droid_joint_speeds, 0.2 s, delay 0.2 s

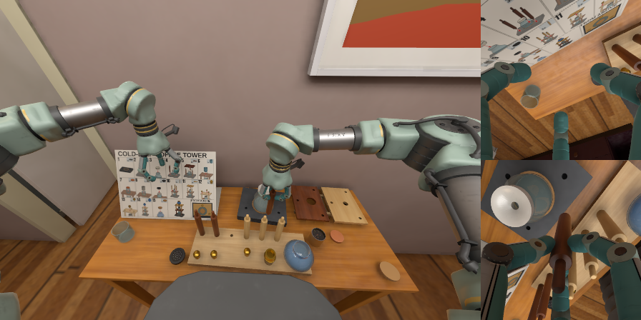R joints 101 27 -103 109 -117 94 53, 480 -92 199, 11 0 -99, -99 -1 -11, 16, tips 0 -15 145, 15 8 145, -14 7 145. L joints 107 48 -100 95 -115 112 -80, 518 290 269, 0 0 -100, 1 -100 0, 69, tips 0 42 146, 37 -22 146, -37 -21 147. Torso joints 358. Base. Camera 113 4 645, 78 3 -62, 4 -100 0

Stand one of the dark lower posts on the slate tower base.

[-0.10, 0.02, -0.04, -0.24, 0.01, -0.12, -0.25, 1.00, 0.000, 0.000, 0.000, 0.000, 0.000, 0.000, 0.000, 0.000, 0.000, 0.00, 0.00, 0.00, 0.01, 0.00, 0.00, 0.00, 0.51, 0.000, 0.000, 0.000, 0.000, 0.000, 0.000, 0.000, 0.000, 0.000, 0.000, 0.000, 0.000, 0.00]
